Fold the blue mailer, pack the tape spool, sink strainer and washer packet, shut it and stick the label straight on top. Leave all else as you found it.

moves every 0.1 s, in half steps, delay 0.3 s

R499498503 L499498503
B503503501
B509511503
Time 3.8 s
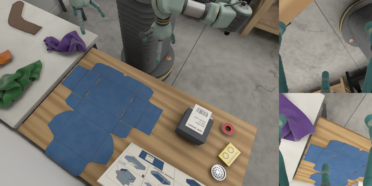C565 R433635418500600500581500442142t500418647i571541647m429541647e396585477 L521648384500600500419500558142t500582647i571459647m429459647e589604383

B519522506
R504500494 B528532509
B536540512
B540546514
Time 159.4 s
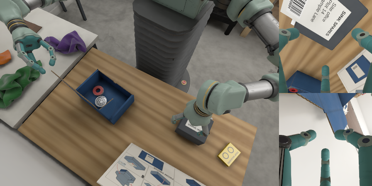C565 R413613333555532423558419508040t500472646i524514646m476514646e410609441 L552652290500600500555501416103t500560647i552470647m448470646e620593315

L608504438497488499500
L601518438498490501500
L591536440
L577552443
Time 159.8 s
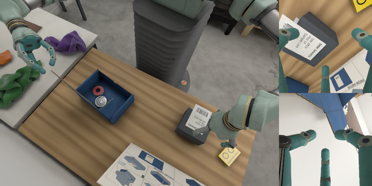C565 R413613333555532423558419508040t500472646i524514646m476514646e410609441 L571651280500600501562501421103t500560647i552470647m448470646e630592320

L557566456
L540568469
L521548486
L509522495
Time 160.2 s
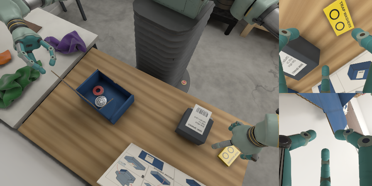C565 R413613333555532423558419508040t500472646i524514646m476514646e410609440 L586658269499600500564501423103t500560647i552470647m448470646e633594322

hold
hold
hold
hold
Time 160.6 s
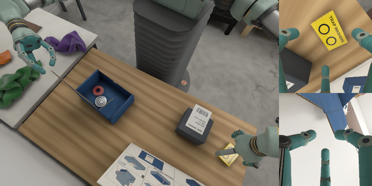C565 R413613333555532423558419508040t500472646i524514646m476514646e410609441 L590666266500600500564500423103t500560647i552470647m448470646e633596322

hold
L495496504
hold
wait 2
L501516504t500497500i498501500m502501500
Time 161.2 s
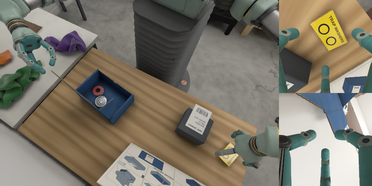C565 R413613333555532423558419508040t500472646i524514646m476514646e410609441 L589666266500600500564500423103t500560647i552470647m448470646e632596322

L504536505t500494500i496502500m505503500
L506548504
L505548502t500497500i496502500m505503500
L503542503t500499500i496503500m505503500
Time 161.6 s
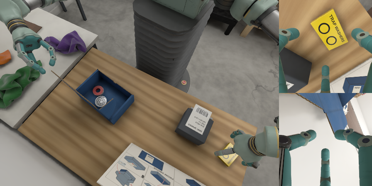C565 R413613333555532423558419508040t500472646i524514646m476514646e410609441 L589669266500600500564500423099t500557647i551471647m450471646e632597322

L501536504i496503500m505503500
L501522504t500498500i496503500m505503500
Lt500497500i495502500m505503500
L499500503t500496500i495502500m504503500
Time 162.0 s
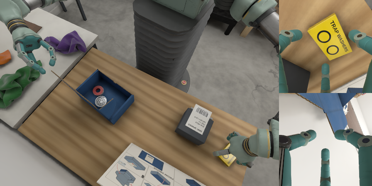C565 R413613333555532423558419508040t500472646i524514646m476514646e410609441 L590677266500600500564500423089t500554647i546474647m456474646e631600322

Lt500495500i495502500m504502500
Lt500495500i496503500m504502500
Lt500495500i496503500m504502500
Lt500495500i496503500m504502500
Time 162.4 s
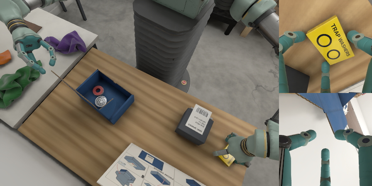C565 R413613333555532423558419508040t500472646i524514646m476514646e410609441 L590678266500600500564500423079t500550647i541476647m461478646e631601322

Lt500501500i496502500m504502500
Lt500501500i496502500m499500500
Li496503500
Li496503500
Li496503500
